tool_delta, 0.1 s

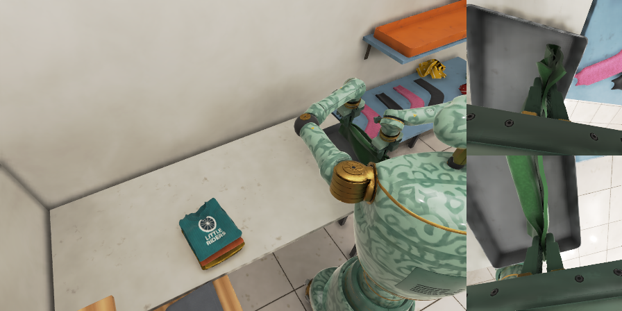R 558 980 825, 11 99 5, 90 -12 43, 8. L 469 976 1023, 12 99 6, 90 -13 42, 10. Base. Camera 1914, -5 75 66, 100 6 0

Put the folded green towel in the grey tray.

R500488518498500500498 L500488518497500500496 B500500500
